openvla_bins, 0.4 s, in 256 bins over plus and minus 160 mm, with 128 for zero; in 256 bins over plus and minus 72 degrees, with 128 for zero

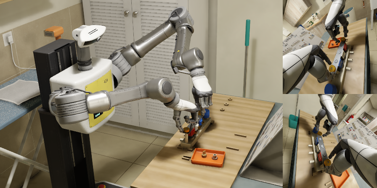R 181 134 1706, 9 90 42, 92 -23 31, 16, tips 15 28 134, 16 74 135, 7 47 78, -11 44 69. L 254 71 1828, 6 92 40, -30 -36 88, 17, tips 15 -28 134, 17 -74 136, 7 -48 75, -11 -44 70. Base. Camera 954, -6 -91 -42

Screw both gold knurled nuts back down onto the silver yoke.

128 128 129 124 62 98 39 128 128 128 128 128 128 128 128 128 128 128 129 129 128 128 124 62 97 41 128 128 128 128 128 128 128 129 130 128 128 129 128 128 128
